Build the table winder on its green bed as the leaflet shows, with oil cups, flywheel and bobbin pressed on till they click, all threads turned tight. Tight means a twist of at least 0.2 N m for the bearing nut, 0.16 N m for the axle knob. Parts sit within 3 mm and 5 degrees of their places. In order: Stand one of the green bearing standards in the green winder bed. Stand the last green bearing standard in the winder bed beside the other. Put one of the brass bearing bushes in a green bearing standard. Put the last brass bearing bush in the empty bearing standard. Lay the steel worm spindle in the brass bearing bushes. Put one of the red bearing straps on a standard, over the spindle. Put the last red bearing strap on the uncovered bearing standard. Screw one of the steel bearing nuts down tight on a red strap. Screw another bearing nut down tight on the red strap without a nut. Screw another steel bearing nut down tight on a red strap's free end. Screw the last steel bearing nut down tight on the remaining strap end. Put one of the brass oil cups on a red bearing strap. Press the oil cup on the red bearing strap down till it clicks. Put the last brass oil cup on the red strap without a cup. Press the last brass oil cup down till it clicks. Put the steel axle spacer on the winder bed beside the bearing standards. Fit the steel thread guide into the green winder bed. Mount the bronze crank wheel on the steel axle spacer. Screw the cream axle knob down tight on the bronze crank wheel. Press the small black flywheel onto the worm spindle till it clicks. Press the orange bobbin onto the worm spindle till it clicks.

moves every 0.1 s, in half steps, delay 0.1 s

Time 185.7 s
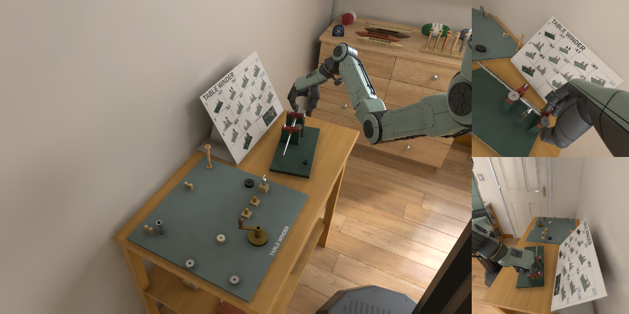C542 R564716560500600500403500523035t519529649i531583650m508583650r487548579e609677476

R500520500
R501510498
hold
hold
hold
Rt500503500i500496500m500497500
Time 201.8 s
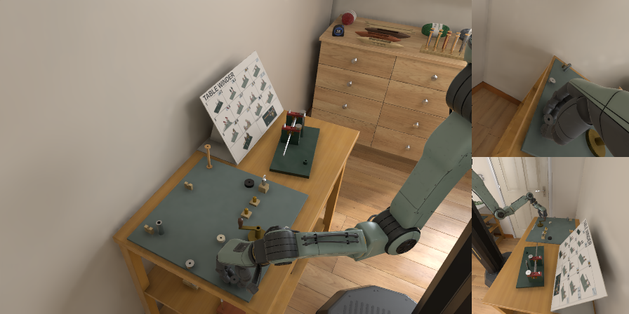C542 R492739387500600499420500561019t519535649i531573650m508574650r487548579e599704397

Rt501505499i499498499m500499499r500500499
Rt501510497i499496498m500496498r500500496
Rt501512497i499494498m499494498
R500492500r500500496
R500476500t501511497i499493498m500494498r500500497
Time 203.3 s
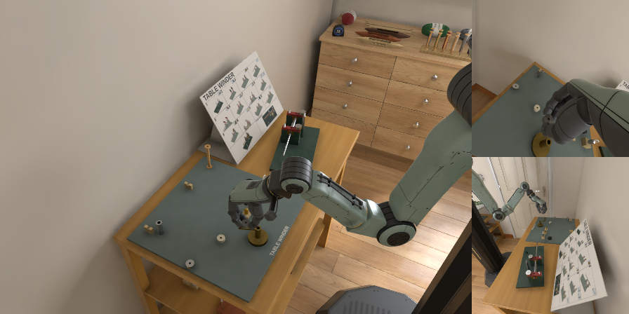C542 R502709417499600499417500555016t519538648i531572650m508573649r487550568e599704404

R536490610501492498500
R538496610502494501500
R538498610502494501500
R536500610502492499500
R536502612502492499500
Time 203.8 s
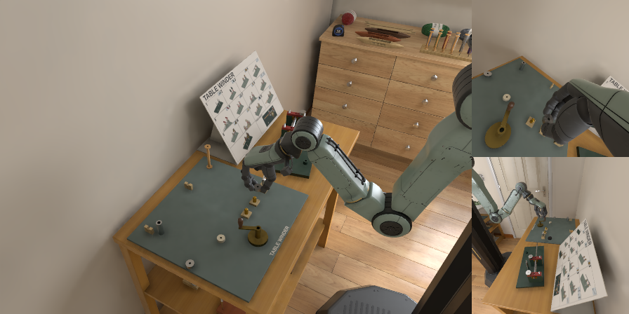C542 R514706450500600499412500548016t519538648i531572650m508573650r486551567e602704414

R536502612500492500500
R537500612500492500500
R539498615502494501500
R539500615502494499500
R539500615502492499500
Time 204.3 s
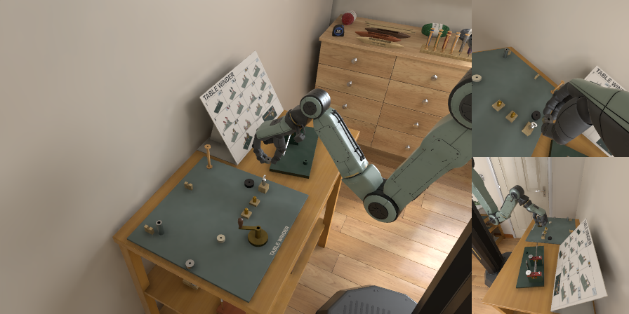C542 R524706482500600499409500541016t519538648i531572650m508573650r486551567e600701428

R537500614502492501500
R537500614500494500500
R539500615500494500500
R538500610502494501500
R534500603502496499500
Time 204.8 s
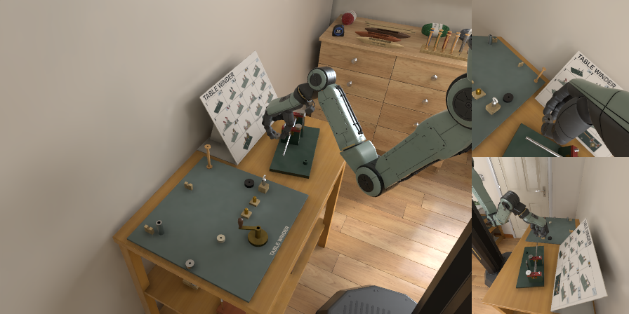C542 R535706514500600498406500534016t519538648i531572650m508573650r486551567e600694448

R529502591502496499500
R526504578
R522508564502498501500
R517514550
R512520532
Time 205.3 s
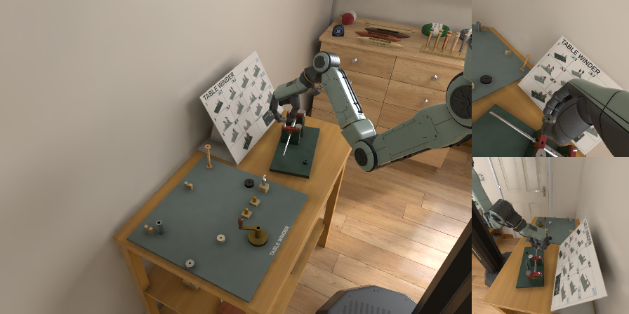C542 R543708537500600499405501531016t519538648i531572650m508573650r486551567e601687461

R504520516
R500510506
hold
hold
hold
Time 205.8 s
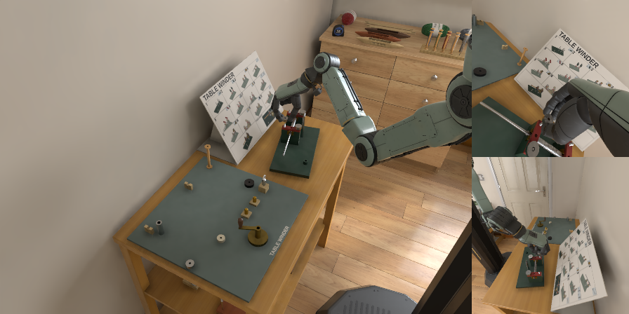C542 R544711541500600499405500531016t519538648i531572650m508573650r486551567e601686462

R500502500
R501506498
R501510498498500501500
R500510500496500501500
R502510501
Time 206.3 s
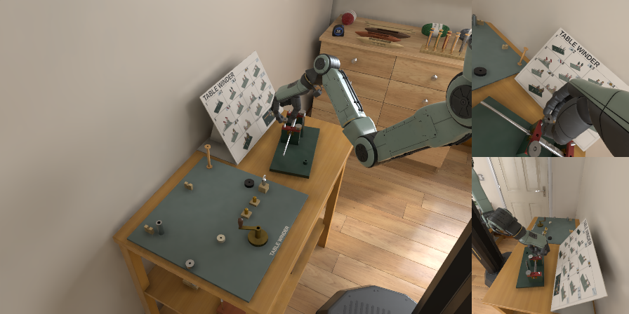C542 R544713540500600498405500531016t519538648i531572650m508573650r486551567e601687461

R500508500
R501508498
R501508498
R500508500
R500510500
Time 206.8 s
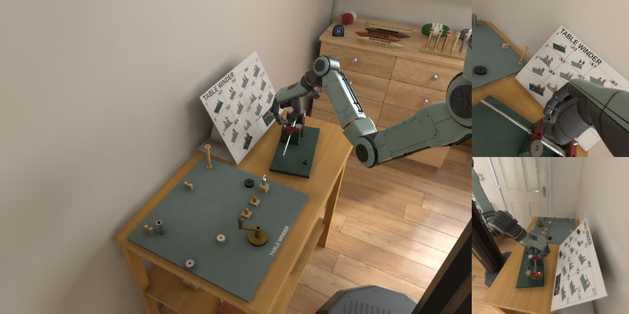C542 R544715540500600498405501531016t519538648i531572650m508573650r486551567e602687461

R501510498t502508498
R501508498t501506498i499494498m500497498
R501504498
Rt502508498m500496498
Rt502510498i499494498
Rt502511498i499493498m500495499
hold
R494500500t501505499i499496499m500497499
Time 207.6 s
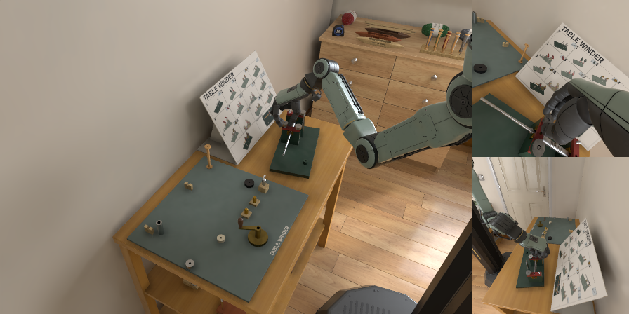C542 R544717541500600498405500531016t519538648i531572650m508573649r486551567e602687461

R481500503502500499500t500499500i499500500m500500499
R471500486504500499500i500501500m500501500
R467502454i500502500m500502500
R485502442
R524498459i500502500m500501500r500499502
